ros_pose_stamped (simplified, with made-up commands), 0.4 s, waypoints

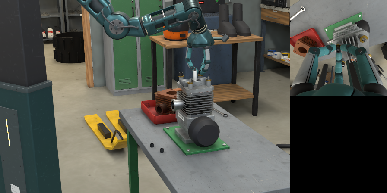R 407 -411 261, -1 0 -100, -100 1 1, 14, tips 0 -17 152, 12 7 152, -12 7 152. Base. Camera -1030 -1163 664, 78 55 -30, 57 -82 -3
pose: {position: {x: 0.4072, y: -0.4114, z: 0.2608}, orientation: {x: 0.704, y: -0.710, z: -0.002, w: 0.003}}
gripper: {position: 0.0136}
thumb: {thumb_x: 0.0000, thumb_y: -0.0166, thumb_z: 0.1522}
index: {index_x: 0.0124, index_y: 0.0072, index_z: 0.1520}
middle: {middle_x: -0.0125, middle_y: 0.0072, middle_z: 0.1519}
base: {forward: 0.0000, left: 0.0000, turn_left: 0.000}

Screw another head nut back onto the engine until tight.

pose: {position: {x: 0.4078, y: -0.4119, z: 0.2610}, orientation: {x: 0.903, y: -0.429, z: 0.001, w: 0.000}}
gripper: {position: 0.0053}
thumb: {thumb_x: 0.0000, thumb_y: -0.0113, thumb_z: 0.1498}
index: {index_x: 0.0070, index_y: 0.0035, index_z: 0.1492}
middle: {middle_x: -0.0071, middle_y: 0.0046, middle_z: 0.1489}
